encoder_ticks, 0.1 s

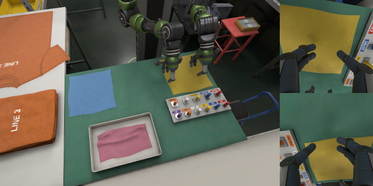R joints -24 -2 116 -16 -77 -157, 477 -82 77, 0 0 -100, -100 2 0, 49, tips 0 -34 146, 12 32 147, -12 32 147. L joints -23 -3 117 -17 -78 -156, 473 87 78, 0 0 -100, 100 5 0, 50, tips 0 34 145, 12 -33 147, -12 -33 147. Torso joints 630. Base. Camera 865 -331 707, -45 11 -89, 23 97 0
1780,2025,3367,1864,1174,261,49,0,-34,146,12,32,147,-12,32,147,1784,2019,3375,1857,1166,272,50,0,34,145,12,-33,147,-12,-33,147,630,0,0,2048

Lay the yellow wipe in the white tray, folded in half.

1711,2005,3360,1834,1185,311,49,0,-34,146,12,33,147,-12,32,147,1828,1953,3416,1886,1202,234,50,0,34,145,12,-33,147,-12,-33,147,630,0,0,2048
